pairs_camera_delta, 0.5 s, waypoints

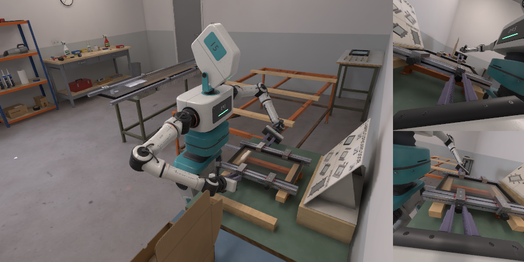R 197 227 1220, 55 0 83, 82 19 -54, 23. L 408 83 1482, -57 41 -71, -74 -63 24, 23. Base. Camera 880, -5 -88 -47

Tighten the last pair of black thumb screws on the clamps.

R: position x=+4 y=+3 z=-1 rotation rx=+32.8 ry=-23.9 rz=+42.1 grip=+10 | L: position x=+1 y=+0 z=+0 rotation rx=-32.9 ry=+24.2 rz=-41.7 grip=+10
